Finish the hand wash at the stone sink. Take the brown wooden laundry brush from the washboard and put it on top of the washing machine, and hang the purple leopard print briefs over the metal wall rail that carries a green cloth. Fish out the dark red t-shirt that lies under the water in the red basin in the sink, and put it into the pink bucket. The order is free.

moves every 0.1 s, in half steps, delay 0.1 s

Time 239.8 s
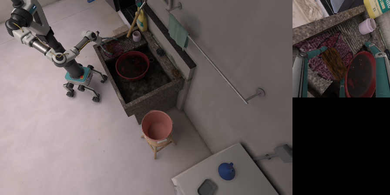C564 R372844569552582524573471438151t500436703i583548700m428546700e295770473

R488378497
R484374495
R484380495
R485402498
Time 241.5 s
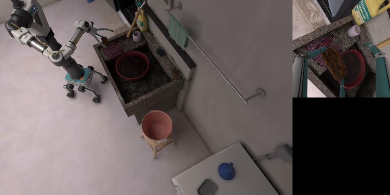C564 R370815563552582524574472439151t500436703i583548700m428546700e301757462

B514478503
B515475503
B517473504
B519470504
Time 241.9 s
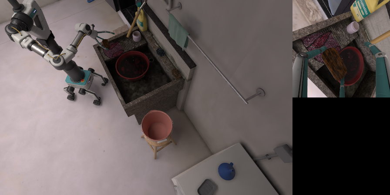C564 R374815553551582524574472439151t500436703i583548700m428546700e306757452

B521467504
B523464504
B525462505
B527459506
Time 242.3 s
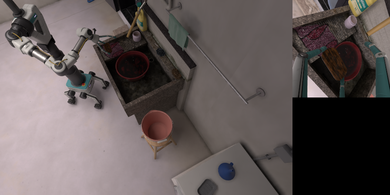C564 R380815539551582525575472440151t500436703i583548700m428546700e313757437

B528456506
B529454506
B531452506
B532449506
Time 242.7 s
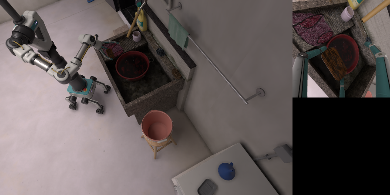C564 R388815521551582526576472441151t500436703i583548700m428546700e322757417

B534447506
B535445507
B536443507
B537442508
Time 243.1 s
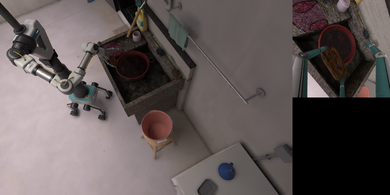C564 R397815499550582527577472443151t500436703i583548700m428546700e334757394

B539440508
B540439508
B540437508
B541436508
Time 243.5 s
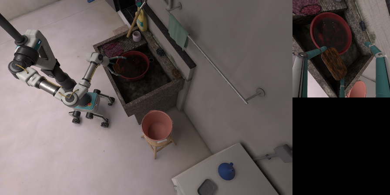C564 R409815475550582528578472445151t500436703i583548700m428546700e348757369

B542435508
B542434508
B543433509
B543432509
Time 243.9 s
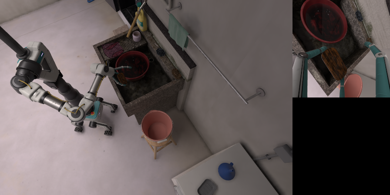C564 R421815449549582529580472447151t500436703i583548700m428546700e363757341

B544432509
B544432509
B544431509
B544431509
